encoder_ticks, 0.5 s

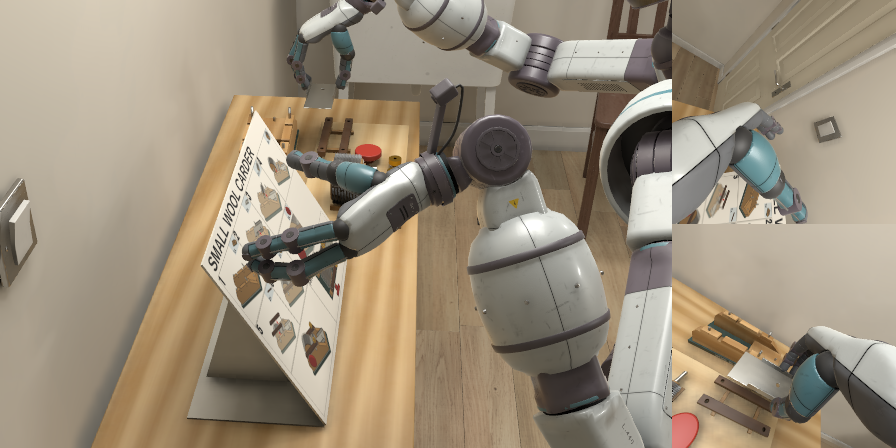R joints 100 27 -42 97 51 -92 23, 849 -71 133, -2 1 -100, 92 40 -1, 50, tips 22 23 153, 30 93 155, 5 93 154. L joints 13 57 71 140 38 -96 139, 470 671 353, 98 14 -15, 18 -92 36, 119, tips 21 13 152, 30 -130 154, 6 -130 154. Torso joints 290. Base. Camera -31 1420 923, 41 -73 -55, -87 -50 0
3185,2358,1572,3147,2631,1003,2314,50,22,23,153,30,93,155,5,93,154,2201,2701,2857,3640,2479,954,3633,119,21,13,152,30,-130,154,6,-130,154,290,0,0,2048

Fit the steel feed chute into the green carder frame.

3239,2266,1541,2955,2618,1084,2231,35,24,48,148,30,76,152,6,83,152,2201,2700,2858,3641,2480,954,3632,119,21,13,152,30,-130,154,6,-130,154,291,0,0,2048
